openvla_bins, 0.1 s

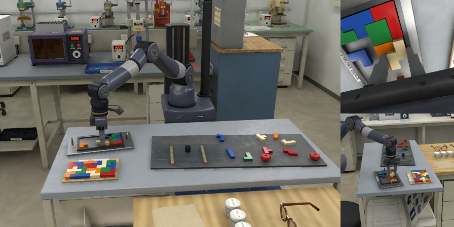R -291 114 1506, 0 93 38, 23 37 -90, 35. Base. Camera 716, 0 -92 -38

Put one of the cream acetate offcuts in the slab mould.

128 128 128 128 128 128 71 128 128 128
